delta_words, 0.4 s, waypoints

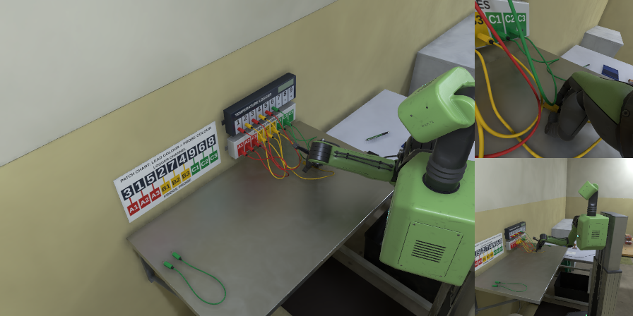R 184 1035 1140, -32 93 19, 55 2 83, 9, tips 17 30 106, 18 64 107, 6 43 74, -10 41 66. Base. Camera 1030, -5 65 76, 100 8 0

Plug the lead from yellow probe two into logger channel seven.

R down 1 tipaway 0 close 8t500504501i501492501m500500499r500500499 B500500500
